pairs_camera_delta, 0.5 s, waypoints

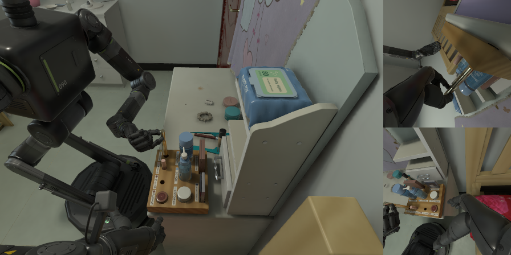R -127 203 469, -27 -8 96, 86 42 28, 96, tips 15 -12 123, 21 106 124, 4 106 125, -13 107 122, -28 104 102. L -101 28 670, 92 -26 -30, 3 -71 71, 4, tips 15 -34 124, 16 -61 125, 7 -44 66, -10 -42 58, -22 -41 53. Base. Camera 639, 0 -71 -71

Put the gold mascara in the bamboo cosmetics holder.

R: position x=+0 y=+0 z=+0 | L: position x=+1 y=+5 z=+4 rotation rx=+0.1 ry=-0.2 rz=+0.2 grip=-4 thumb thumb_x=+0 thumb_y=-6 thumb_z=-1 index index_x=+1 index_y=+6 index_z=-2 middle middle_x=+0 middle_y=+0 middle_z=+0 ring ring_x=+0 ring_y=+0 ring_z=+0 little little_x=+0 little_y=+0 little_z=+0 | base forward=+0 left=+0 turn_left=+0.0
